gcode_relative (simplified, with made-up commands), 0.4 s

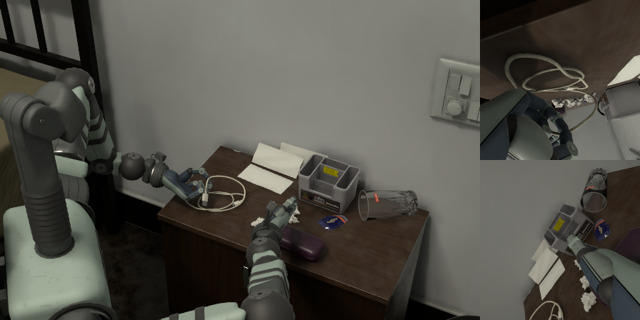R 506 185 142, -15 99 7, 87 16 -47, 25, tips 46 87 63, 22 121 81, 4 129 86, -15 122 82. L 434 369 73, 90 -22 38, -18 60 78, 0, tips 15 -31 91, 17 -42 92, 5 -37 57, -8 -35 50. Camera 101 -938 1171, 24 76 -61, 95 -30 0

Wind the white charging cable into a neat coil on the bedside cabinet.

T1 G91 G1 X0.0 Y0.0 Z0.0 A0.0 B0.0 C0.0 S24.7
T2 G91 G1 X-5.5 Y18.3 Z-4.4 A5.8 B2.2 C14.0 S0.0
